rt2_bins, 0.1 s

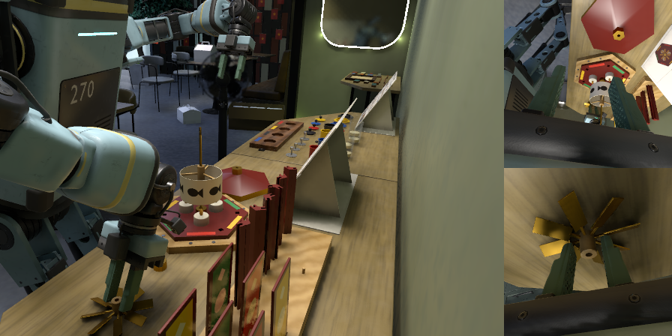R 279 -337 28, -18 -37 -91, 90 -44 0, 29. L 357 353 319, -13 -40 -91, 95 -32 1, 50. Base. Camera 532 -796 468, -7 93 -37, 99 9 4

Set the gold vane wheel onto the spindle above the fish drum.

0 128 128 128 128 128 128 187 128 128 128 128 128 128 138 128 128 128
